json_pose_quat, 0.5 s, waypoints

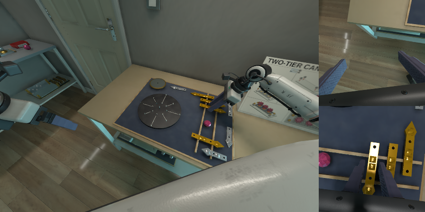R 434 -415 35, 21 25 -95, 76 -65 0, 34. L 437 290 176, 31 4 -95, -36 -92 -16, 128. Base. Head -16 50. Camera 144 -21 509, 61 -18 -77, -28 -96 0
{"right": {"position": [0.434, -0.415, 0.035], "rotation": [0.070, -0.894, -0.415, -0.150], "gripper": 0.034}, "left": {"position": [0.437, 0.290, 0.176], "rotation": [0.051, -0.968, 0.195, -0.151], "gripper": 0.128}, "base": [0.000, 0.000, 0.000], "head": [-0.281, 0.878]}

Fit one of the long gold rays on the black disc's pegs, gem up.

{"right": {"position": [0.434, -0.415, 0.036], "gripper": 0.009}}
